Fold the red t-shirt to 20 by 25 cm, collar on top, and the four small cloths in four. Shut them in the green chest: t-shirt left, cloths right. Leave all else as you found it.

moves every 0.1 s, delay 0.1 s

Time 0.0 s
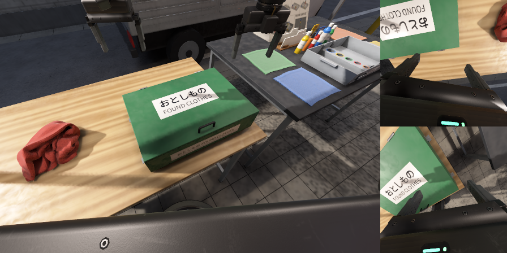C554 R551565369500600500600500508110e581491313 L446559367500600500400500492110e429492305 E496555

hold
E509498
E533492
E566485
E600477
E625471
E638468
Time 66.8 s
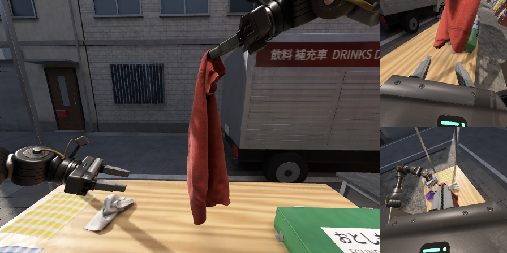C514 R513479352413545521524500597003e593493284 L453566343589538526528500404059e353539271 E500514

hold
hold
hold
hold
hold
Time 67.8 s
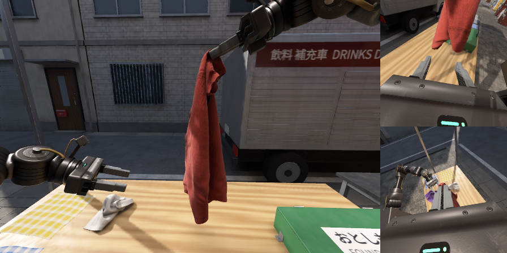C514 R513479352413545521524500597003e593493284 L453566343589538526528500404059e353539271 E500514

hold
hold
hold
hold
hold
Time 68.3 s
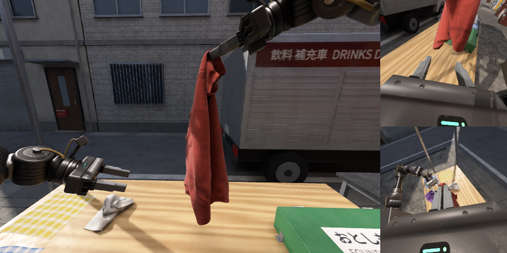C514 R513479352413545521524500597003e593493284 L453566343589538526528500404059e353539271 E500514

hold
hold
hold
hold
hold
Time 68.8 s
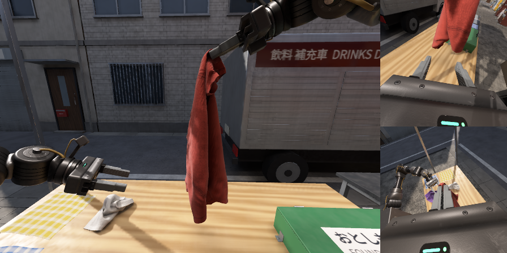C514 R513479352413545521524500597003e593493284 L453566343589538526528500404059e353539271 E500514

hold
hold
hold
R500500499503498500500
R500501499505496498500
R500501499508494497500
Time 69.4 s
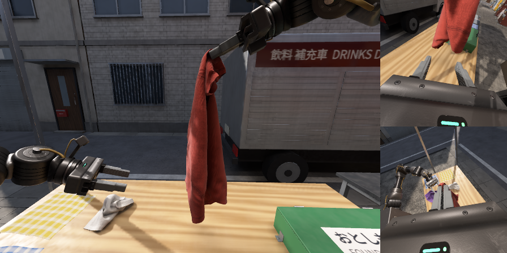C514 R513479352413545521523499597003e594493284 L453566343589538526528500404059e353539271 E500514

R499501499510492496500
R498501498512490495500
R499502498513490494500
R499501498513490494500
R500501498513490494500
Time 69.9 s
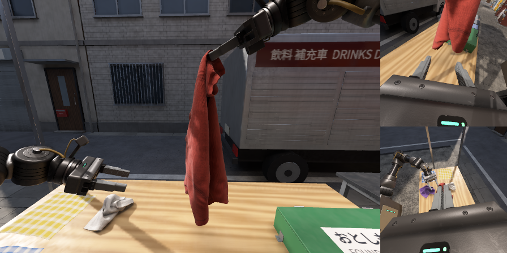C514 R513480351414548517508480598003e591492284 L453566343589538526528500404059e353539271 E500514

R499501498513489494500
R499502498513489494500
R499501499513490495500
R499501498513490495500
R499502498513490494500
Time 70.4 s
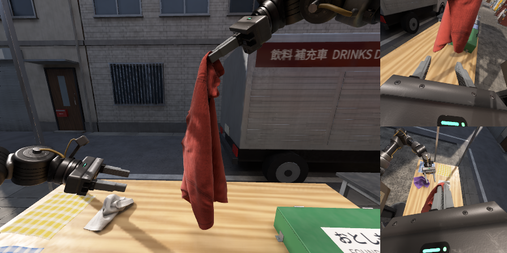C514 R512481351416553513487459590003e587491284 L453566343589538526528500404059e353539271 E500514

R499502498513489494500
R499502498513489494500
R499502499513490494500
R499501498513490495500
R499501498512490495500
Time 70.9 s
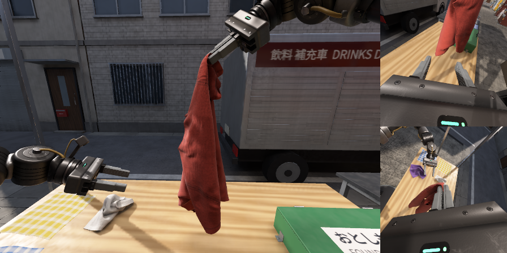C514 R512482350420559511467442574003e583490284 L453566343589538526528500404059e353539271 E500514

R500501498513489494500
R499502498513490494500
R499502498513490494500
R499502498513490494500
R500501498513489494500
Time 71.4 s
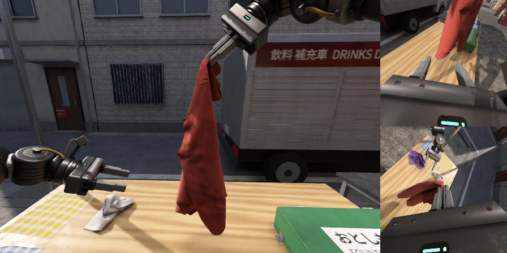C514 R511483349425565511449432552003e580489283 L453566343589538526528500404059e353539271 E500514

R499501498512489495500
R499501499511491495500
R499502499510492496500
R500501498508494497500
R500500499506496498500
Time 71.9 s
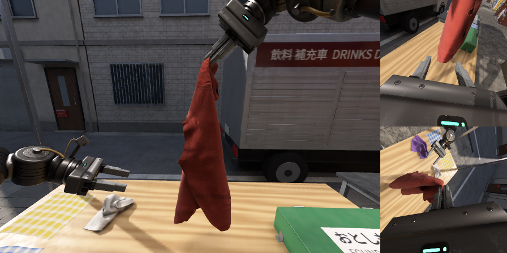C514 R511484349429569512435429527003e577488283 L453566343589538526528500404059e353539271 E500514

R501499500503498499500
R500500500
hold
hold
hold
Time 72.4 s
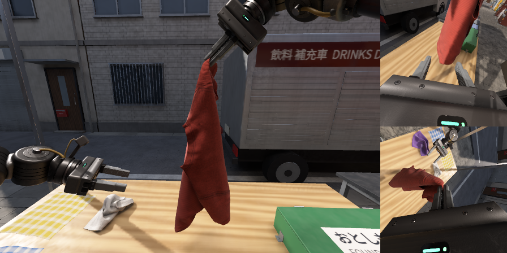C514 R510484348430570513433429521003e577487282 L453566343589538526528500404059e353539271 E500514

hold
hold
hold
hold
hold
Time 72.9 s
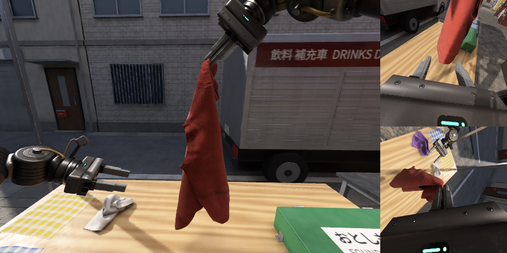C514 R511484348430570513433429521003e577487282 L453566343589538526528500404059e353539271 E500514

hold
hold
hold
hold
hold
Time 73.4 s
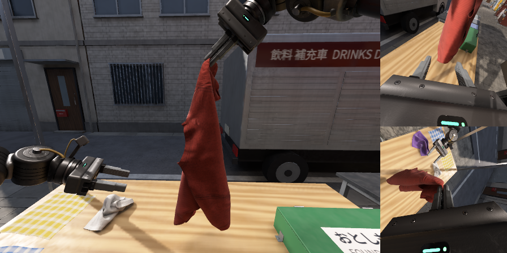C514 R511484348430570513433429521003e577487282 L453566343589538526528500404059e353539271 E500514

hold
hold
hold
hold
hold
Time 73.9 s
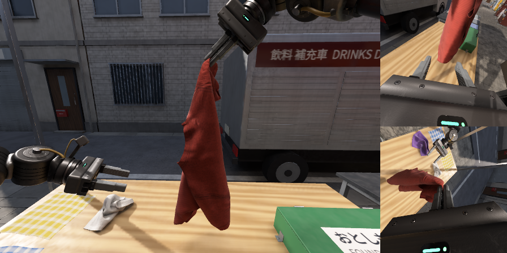C514 R511484348430570513433429521003e577487282 L453566343589538526528500404059e353539271 E500514

hold
hold
hold
hold
hold
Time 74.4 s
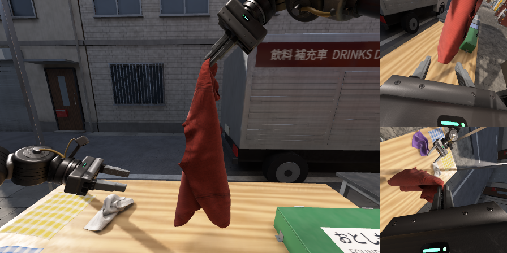C514 R511484348430570513433429521003e577487282 L453566343589538526528500404059e353539271 E500514

hold
hold
hold
hold
hold
L507503492501500498500
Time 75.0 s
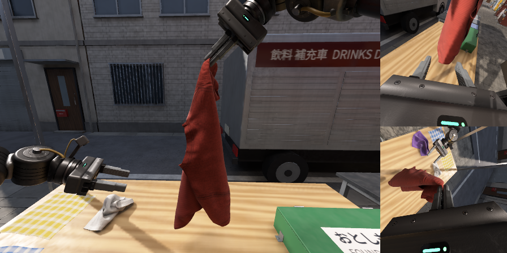C514 R511484348430570513433429521003e577487282 L453566343589538526528500404059e353539271 E500514

L514507484501499496495
L524513475502498495500
L531516470502498493491
L537517471502498492500e503509511
L539516475502498492487
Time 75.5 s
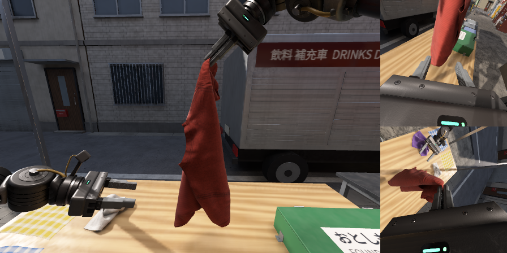C514 R510484348430570513433429521003e577487283 L463572333591530529530500405059e351543271 E500514

L541515482503497492500
L541514487502497492486
L543513493502498494500
L543512499e532506545
L545511505e539502546
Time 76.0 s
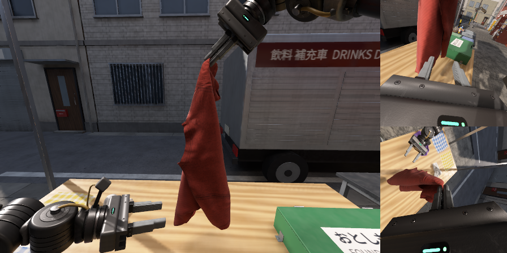C514 R510484348430570513433429521003e577487282 L484579326592518534534500406045e359548286 E500514

L545509509500500499500e544501544
Re500501503 L536506510
L524504508
L510502504
hold
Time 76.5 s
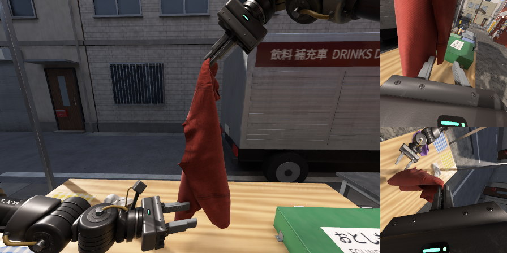C514 R511484348430570513433429521003e577488283 L502583330593517534534500406045e376549305 E500514

hold
L500499500
L501500500
hold
hold
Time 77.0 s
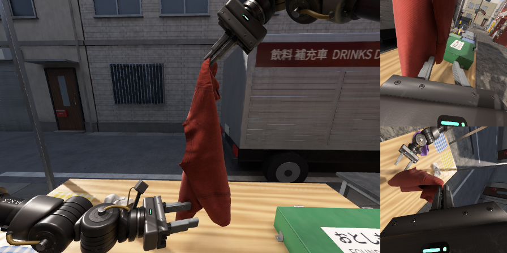C514 R511484348430570513433429521003e577488283 L502583330593517534534500406045e378549306 E500514

hold
hold
hold
L501503503500499500503
L503507506500499499507
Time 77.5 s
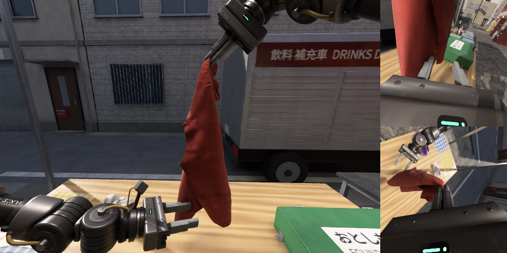C514 R511484348430570513433429521003e577488283 L502583330593517534534500406045e378549306 E500514

L507512509501499499500
L510514511501498499503
L512512511501498498500
L514509511500498498500
L516506510
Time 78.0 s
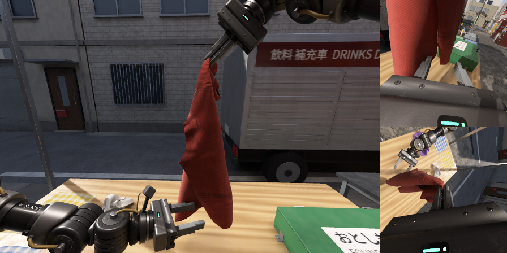C514 R511484348430570513433429521003e577488283 L506588335592514536537500407056e382556310 E500514

L517504509
L520502508e521498512
L521502507
L517501505
L511500503
